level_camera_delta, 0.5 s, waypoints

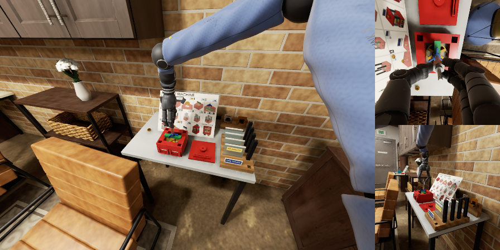R -97 423 583, -1 100 -4, -25 -4 -97, 14, tips 0 -19 176, 15 20 179, -15 15 177. Base. Head 4 37. Camera 586, 0 60 80, 100 1 0

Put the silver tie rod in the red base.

R500504500499531500486t500518492i500480492m500490497 B500500500
